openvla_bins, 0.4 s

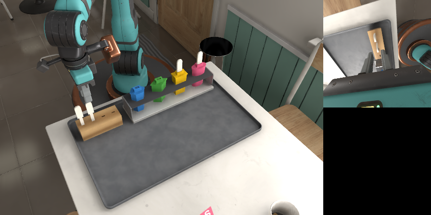R -224 -36 864, 2 68 73, -50 -63 60, 22. Camera 770, -2 -68 -73

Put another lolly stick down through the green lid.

129 147 147 128 129 129 51
